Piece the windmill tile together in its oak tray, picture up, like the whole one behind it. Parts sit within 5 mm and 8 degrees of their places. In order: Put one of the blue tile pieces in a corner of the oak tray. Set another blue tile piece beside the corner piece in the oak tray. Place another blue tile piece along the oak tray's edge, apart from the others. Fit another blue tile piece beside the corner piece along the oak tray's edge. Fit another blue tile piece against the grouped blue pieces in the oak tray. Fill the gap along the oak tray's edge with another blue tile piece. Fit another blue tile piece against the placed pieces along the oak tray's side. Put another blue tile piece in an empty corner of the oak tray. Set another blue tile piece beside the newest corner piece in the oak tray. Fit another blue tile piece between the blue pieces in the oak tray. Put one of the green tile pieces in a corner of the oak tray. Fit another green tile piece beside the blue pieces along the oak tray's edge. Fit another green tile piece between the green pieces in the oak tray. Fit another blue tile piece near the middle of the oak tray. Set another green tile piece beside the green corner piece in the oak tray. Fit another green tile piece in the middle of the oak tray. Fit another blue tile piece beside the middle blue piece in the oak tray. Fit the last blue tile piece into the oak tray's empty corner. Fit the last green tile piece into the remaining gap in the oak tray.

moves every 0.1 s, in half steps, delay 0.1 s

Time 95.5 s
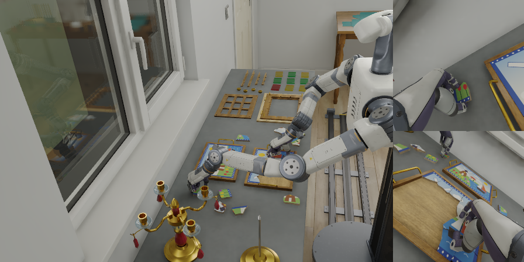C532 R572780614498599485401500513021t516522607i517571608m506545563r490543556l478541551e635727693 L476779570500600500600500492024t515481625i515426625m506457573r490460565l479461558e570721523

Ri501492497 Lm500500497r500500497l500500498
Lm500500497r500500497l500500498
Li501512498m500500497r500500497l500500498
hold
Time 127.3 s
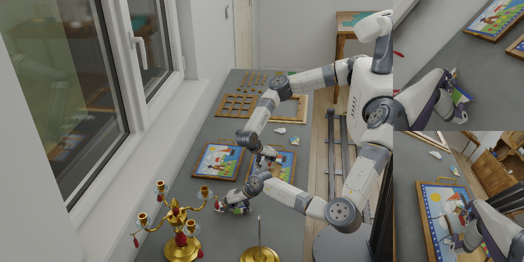C532 R555776601500600500589500545031t516516608i516579608m507545563r490543556l478542551e579701646 L516782538500600500591500458030t516484608i516422609m506455563r490458556l478459551e595727467

hold
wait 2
R500504500501502502500
R500506500
R502504499502502499500
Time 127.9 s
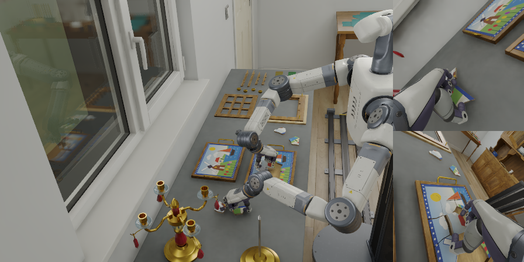C532 R555777602500600500590500544031t516516608i516579608m507545563r490543556l478542551e579701647 L516782538500600500591500458030t516484608i516422609m506455563r490458556l478459551e595727467

hold
hold
R500500500
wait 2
R498500501
R498502501500500503500
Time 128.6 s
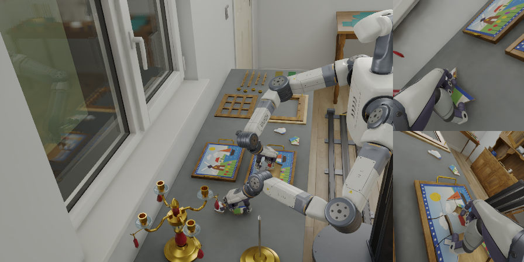C532 R555777602500600501590499544031t516516608i516579608m507545563r490543556l478542551e579702646 L516782538500600500591500458030t516484608i516422609m506455563r490458556l478459551e595727467

R498504501
R500506500
R500506500
R500506500
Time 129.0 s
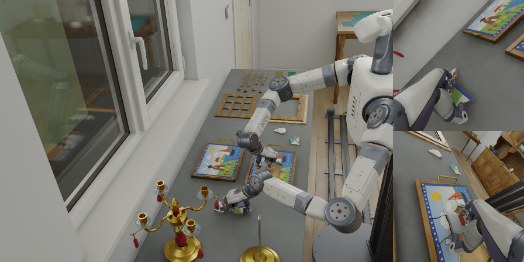C532 R555778602499600501590501544031t516516608i516579608m507545563r490543556l478542551e579702646 L516782538500600500591500458030t516484608i516422609m506455563r490458556l478459551e595727467

R498506501
R496506501
hold
R497500500500502500500
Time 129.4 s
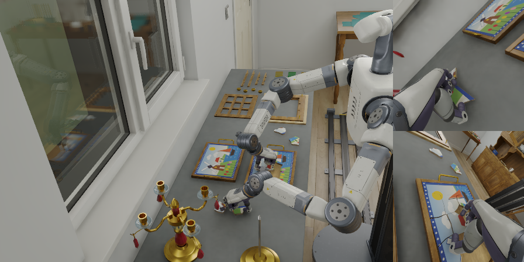C532 R554780602499600501590501544031t516516608i516579608m507545563r490543556l478542551e580703646 L516782538500600500591500458030t516484608i516422609m506455563r490458556l478459551e595727467

hold
R498500501
hold
hold
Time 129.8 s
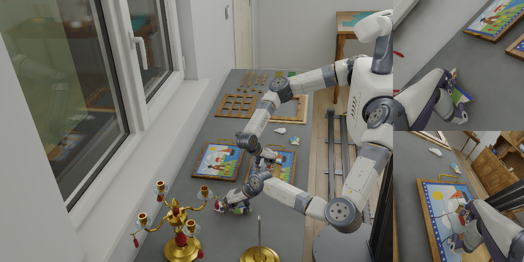C532 R554780602499600501590501543031t516516608i516579608m507545563r490543556l478542551e580703645 L516782538500600500591500458030t516484608i516422609m506455563r490458556l478459551e595727467

hold
Rt500506499i501494499 L500496500
R500498500t500501500i500499500 L500490500
R500494500t499498502i499502503 L500484500
R500488500t499496505i499503505 L501482502500504500500
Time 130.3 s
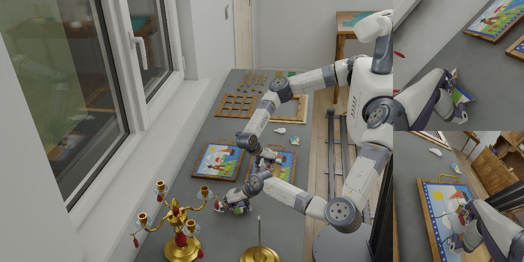C532 R554780602499600501590501543031t516516608i516579609m507545563r490543556l478542551e580703646 L516781538500600500591500458030t516484608i516422609m506455563r490458556l478459551e595727467

R500480500t500496505m500500501r500500501l500500501 L508482506500518500500
R503474503t500498503i500502503m500499505r500500503l500498504 L516482516500538500500
R515476519500506500500t500499501i500501501m500499506r500499504l500499503 L526484525500564500500
R535482539500516500500m500500506r500498507l501499504e513488559 L534484532500584500500
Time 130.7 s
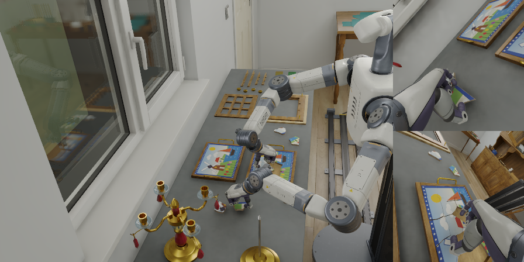C532 R555775602499600501590501543036t515512613i515582614m507544566r490542558l478541553e579701647 L519777540500600500581500441030t516484608i516422609m506455563r490458556l478459551e594724465

R556486568499524498500t500499500m500500506r500499504e529488595 L538482536500592500500
R571486586499532498500m500500505r500501503l501498504e548490618 L537482539500592500500
R579486596499534498500r500500502e563490624 L537484539502594499500
R580486594499536498500m500500502r500499503l501499503e575488619 L537484539502594499500
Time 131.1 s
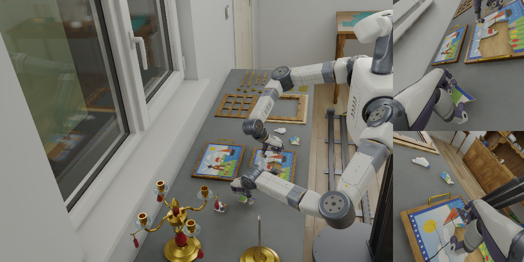C532 R567772617499600500597501525037t515511613i515583614m507544573r490541563l478539557e585698665 L526774547499600499529500404030t516484608i516422609m506455563r490458556l478459551e589719465

R582492596500536497500e586486613 L539484538499596498500
R582496596500536497500e592484603 L539484538499596498500
R580500594499534498500l500500501 L539490538500594500500
R579502593500534500500 L539496538500594500500
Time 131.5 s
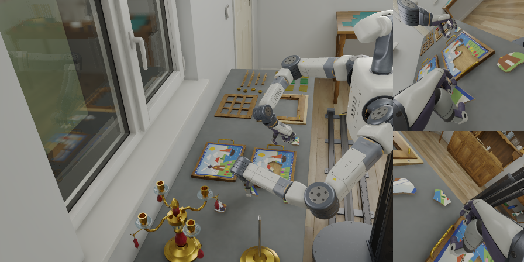C532 R584770637500600500600500499037t515511613i515583614m507544574r490540566l479539559e603695689 L534770555500600500462500408030t516484608i516422609m506455563r490458556l478459551e580718475

R569512581500530500500 L539500538499592498500
R559522568500526497500 L539500538499594498500
R541528549500518497500 L536500538499594498500
R527530532500512500500 L536500538500594500500
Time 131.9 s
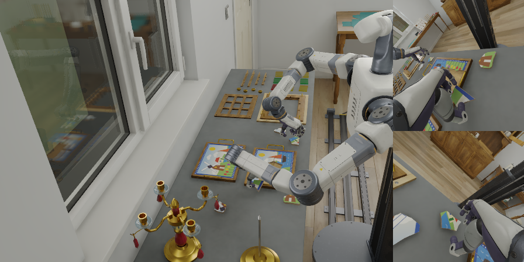C532 R598773653500600500598500478037t515511613i515583614m507544574r490540566l479539560e624693704 L543770563500600500412500452030t516484608i516422609m506455563r490458556l478459551e572717491

R511526517 L536500538500592500500e471478581
R504522505 L538500536498592501500e466454575
R499514498 L538500536498592501500e463434575
L538500536500590500500e467430576
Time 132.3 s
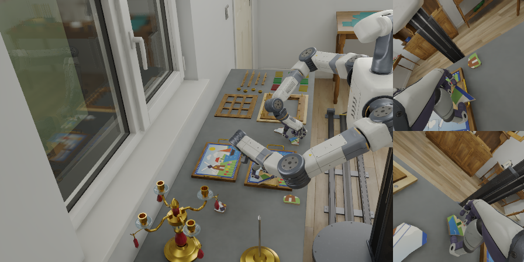C532 R600779656500600500597500475037t515511613i515583614m507544574r490540566l479539560e628694706 L550770571499600500402499518030t516484608i516422609m506455563r490458556l478459551e565712508

R500502500 L532500533499580498500e482450566
L527502527499566498500e495476553
L520514518500548500500
L513524513500532500500
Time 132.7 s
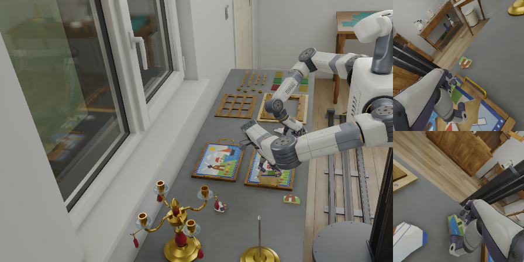C532 R600779656500600500597500475037t515511613i515583614m507544574r490540566l479539560e628694705 L557771577500600500425500566030t516484608i516422609m506455563r490458556l478459551e561702521

L508528506500516500500
L501522502
L500514500
L500506500
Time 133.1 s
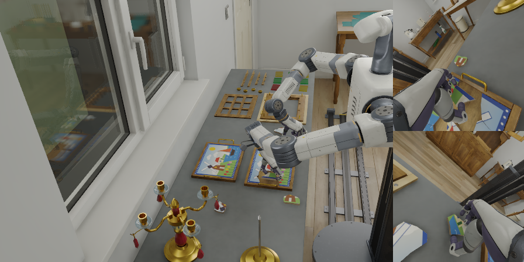C532 R600779656500600500597500475037t515511613i515583614m507544574r490540566l479539560e628694705 L558776578500600500433500574030t516484608i516422609m506455563r490458556l478459551e562704525

L500502500
hold
hold
L500504500500498500500
L502506499498496501500
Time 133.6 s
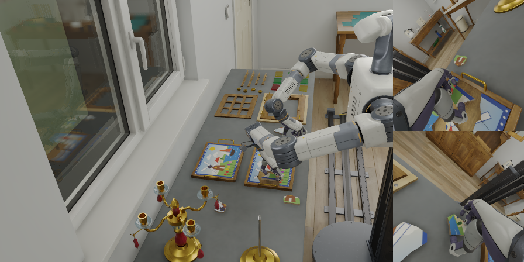C532 R600779656500600500597500475037t515511613i515583614m507544574r490540566l479539560e628694705 L558776578500600500432500574030t516484608i516422609m506455563r490458556l478459551e562704526

R500506500 L503504500498496501500
R501512502 L501502502
R501512502
R500508500
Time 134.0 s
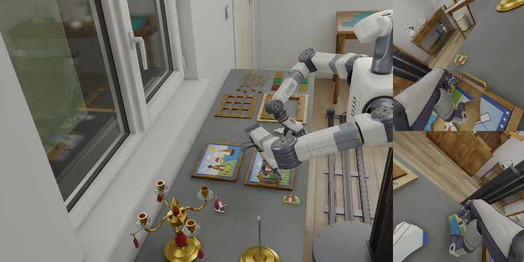C532 R600781656500600500597500475037t515511613i515583614m507544574r490540566l479539560e628695705 L558777578499600499431500572030t516484608i516422609m506455563r490458556l478459551e562705526

hold
hold
hold
R498504501t501505493i501495493 L500500497
R498506501 L499500496498498501500
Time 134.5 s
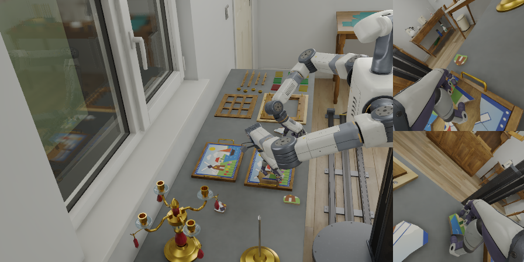C532 R600781656500600500597500475037t515511613i515582614m507544574r490540566l479539560e628695705 L558777578499600499431500572030t516484608i516422609m506455563r490458556l478459551e562705526

R498506501t500504495i500496495 L500504497
Rt500504498i500496499 L500506500
Rt500505499i500495500 L500508500
Rt501504500i500501500 L500508500
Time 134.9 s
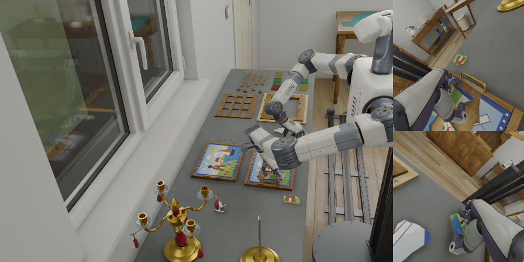C532 R600782656500600500597500475028t516517607i516577608m507544574r490540566l479539560e627696705 L558778578499600499430500572030t516484608i516422609m506455563r490458556l478459551e562705526

Rt500504499i501496499m500500499r500500499l500500499 L500510500
Rt500508498i501491497m500500497r500500497l501500497 L500510500
Rt500511497i502487496
Ri501489497m500500497r500500497l501501497
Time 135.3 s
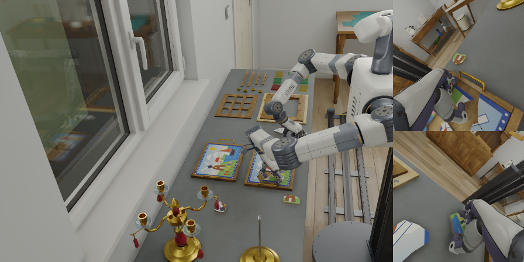C532 R600782656500600500597500475028t516518607i516577607m507544572r490540564l479539558e627696705 L558780578499600498430500572030t516484608i516422609m506455563r490458556l478459551e563706526

Ri502488497m500500497r500500497l501500497
Rm500500497l501500498
Rm500500497r500500497l500500498 L500500500
hold
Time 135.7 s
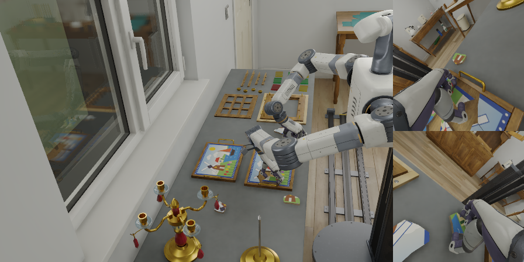C532 R600782656500600500597500475027t517518607i516577607m507544568r490540561l479539555e627696705 L558780578499600499430500572030t516484608i516422609m506455563r490458556l478459551e563706526

Rm500500497r500501497l500500498
hold
Rm500500497r500501498l500501498
hold
hold
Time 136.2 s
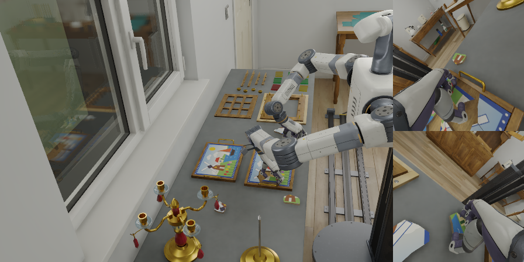C532 R600782656500600500597500475027t517518607i516577608m507544565r490541558l479540552e627696705 L558780578499600499430500572030t516484608i516422609m506455563r490458556l478459551e563706526

Rm500501498r500501499l500501499 Lt501494499i501506498
Lt499500500i500501500
Lt499502502i499498504
Rr500501499l500501500 Lt500503505i500497505
Lt500503505i500496505m500500501r500500501
Li500498503
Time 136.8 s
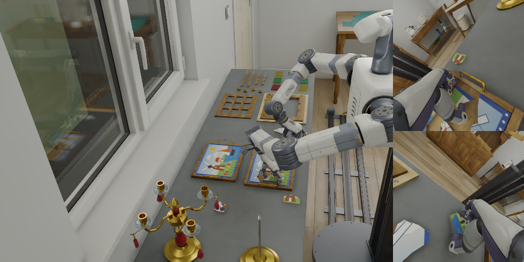C532 R600782656500600500597500475028t517518607i516577608m507545562r490542556l478541551e627696705 L558780577499600499430500572033t515486610i516420612m506455563r490458556l478459551e563706526

L500498500
L500494500
L500486500i500499501
L500480500i500499500
